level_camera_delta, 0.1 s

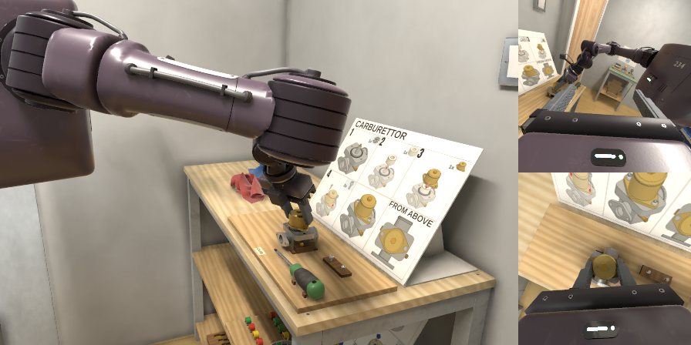R 92 342 833, 34 87 37, 74 0 -67, 42. L -218 100 1009, 46 7 -89, -83 -33 -45, 110. Base. Camera 427, 0 28 96, 100 -1 0

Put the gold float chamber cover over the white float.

R499508500500500500490 L500500500 B500500500
